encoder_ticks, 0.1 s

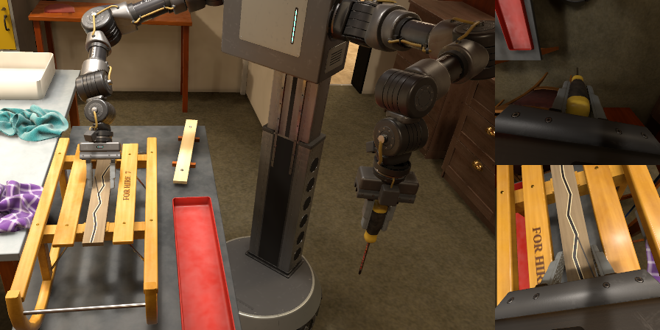R joints 63 42 -96 86 -28 -13 -104, 600 -220 926, 41 41 -82, 71 -70 0, 49. L joints 112 60 -122 87 -78 11 147, 502 527 1136, 0 0 -100, -53 85 0, 29. Torso joints 916. Base. Camera 1308 717 1744, -71 -45 -54, -58 81 8
2765,2524,957,3030,1729,1905,864,49,3317,2729,660,3039,1165,2177,3723,29,916,0,0,2048

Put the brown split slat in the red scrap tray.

2775,2531,961,3047,1715,1899,875,39,3318,2731,661,3041,1164,2176,3724,0,916,0,0,2048
